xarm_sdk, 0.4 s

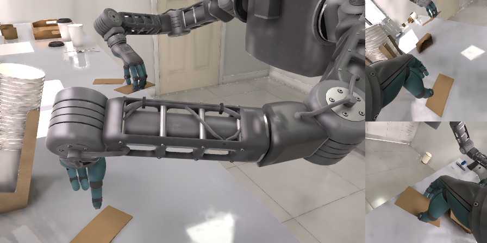R 398 -294 99, -1 1 -100, -38 93 2, 52, tips 15 12 124, 21 77 126, 4 81 125, -12 74 122. L 628 229 98, 0 -2 -100, -3 100 -2, 42, tips 15 -18 124, 21 -75 125, 4 -76 125, -12 -76 122. Base. Camera 663 710 472, -36 -82 -45, -91 40 0
right.set_servo_cartesian([397.9, -294.4, 98.7, 179.1, -0.1, -157.8])
right.set_gripper_position(461)
right.move_thumb(14.6, 12.0, 124.1)
right.move_index(21.2, 77.4, 125.7)
right.move_middle(4.0, 80.6, 125.5)
right.move_ring(-12.4, 74.1, 121.8)
left.set_servo_cartesian([627.6, 229.1, 98.2, -178.9, 0.1, -178.4])
left.set_gripper_position(372)
left.move_thumb(14.5, -18.3, 124.3)
left.move_index(20.9, -75.1, 125.5)
left.move_middle(4.1, -75.5, 125.3)
left.move_ring(-12.3, -75.9, 121.7)
base.move(0.0, 0.0, 0.0)

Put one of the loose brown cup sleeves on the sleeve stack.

right.set_servo_cartesian([398.1, -294.4, 98.9, 179.0, -0.1, -157.8])
right.set_gripper_position(329)
right.move_thumb(15.3, 22.4, 123.6)
right.move_index(21.1, 71.9, 125.2)
right.move_middle(4.0, 76.9, 124.8)
right.move_ring(-12.4, 73.9, 121.8)
left.set_servo_cartesian([627.8, 229.1, 98.5, -178.9, 0.1, -178.4])
left.set_gripper_position(755)
left.move_thumb(14.5, 3.4, 124.3)
left.move_index(21.0, -96.8, 125.5)
left.move_middle(4.1, -97.2, 125.4)
left.move_ring(-12.4, -97.4, 121.5)
base.move(-0.2, 0.0, 0.0)
